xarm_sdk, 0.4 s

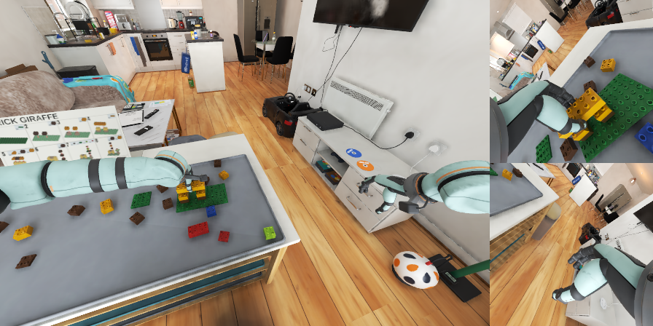R 458 -358 158, 0 1 -100, 100 10 0, 55, tips 13 6 105, 18 73 106, 3 74 105. L 566 194 94, 0 0 -100, -98 -22 0, 30, tips 13 -17 105, 18 -60 106, 3 -60 105. Base. Head 0 31. Camera 188 0 553, 73 0 -68, 0 -100 0
right.set_servo_cartesian([458.0, -357.6, 157.8, 179.8, -0.4, 95.7])
right.set_gripper_position(581)
right.move_thumb(12.8, 5.5, 104.6)
right.move_index(18.3, 72.9, 105.6)
right.move_middle(2.9, 73.5, 105.1)
left.set_servo_cartesian([566.0, 193.9, 93.6, 179.8, 0.2, -77.3])
left.set_gripper_position(319)
left.move_thumb(13.4, -17.0, 104.9)
left.move_index(17.8, -59.5, 105.8)
left.move_middle(3.5, -60.2, 105.2)
base.move(0.0, 0.0, 0.0)
head.move(-0.1, 31.5)

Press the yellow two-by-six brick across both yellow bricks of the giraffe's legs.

right.set_servo_cartesian([458.3, -358.1, 157.4, 179.9, -0.5, 95.7])
right.set_gripper_position(579)
right.move_thumb(12.9, 5.4, 104.6)
right.move_index(18.8, 73.1, 105.6)
right.move_middle(2.9, 73.7, 105.1)
left.set_servo_cartesian([566.3, 195.9, 89.5, 179.7, 0.0, -77.0])
left.set_gripper_position(299)
left.move_thumb(13.3, -18.9, 104.6)
left.move_index(17.7, -58.3, 105.5)
left.move_middle(3.4, -59.8, 105.2)
base.move(0.0, 0.1, 0.0)
